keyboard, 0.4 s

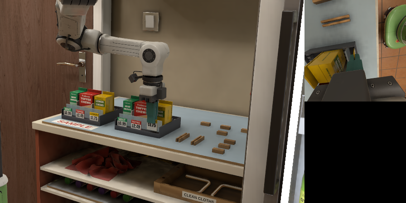R 13 364 1346, 2 100 5, -49 5 -87, 2. Base. Camera 436, 1 22 98, 100 -4 0

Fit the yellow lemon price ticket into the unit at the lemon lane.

> d1 f3 w2 x2
